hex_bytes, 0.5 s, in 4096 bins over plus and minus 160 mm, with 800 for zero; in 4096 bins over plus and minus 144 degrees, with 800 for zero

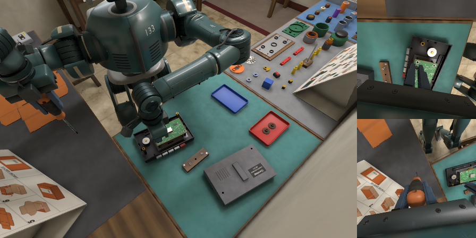R -381 426 343, -1 100 3, 91 0 41, 32. L -102 591 327, 0 100 0, -45 0 89, 8. Base. Camera 676, -4 83 56, 100 5 0

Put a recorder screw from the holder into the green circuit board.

800800800800800800FEB81680E8CD800800800FFF800800800
